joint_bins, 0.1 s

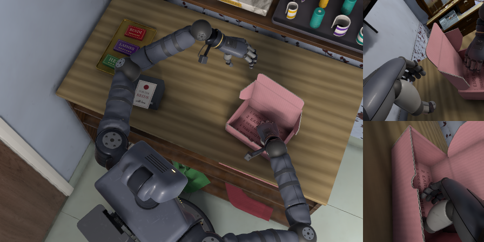R joints 67 33 -82 94 61 -47 -4, 571 -34 18, 20 -5 -98, 43 90 4, 39, tips 15 25 123, 21 79 126, 4 80 125, -12 81 121, -28 83 110. L joints 73 44 -49 84 93 -68 -22, 632 186 255, 15 -22 -96, -57 78 -26, 62, tips 15 -8 124, 21 -85 125, 4 -86 125, -13 -85 122, -28 -88 109. Torso joints 620. Base. Camera -53 -334 1749, 23 31 -92, 74 -67 -4

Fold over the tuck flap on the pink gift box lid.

128 128 128 128 128 128 128 130 128 126 128 128 128 128 128 128 128 128 128 128 128 128 128 131 119 125 125 123 129 134 166 128 128 128 128 128 128 128 128 128 128 128 128 128 128 128 128 128 128 128
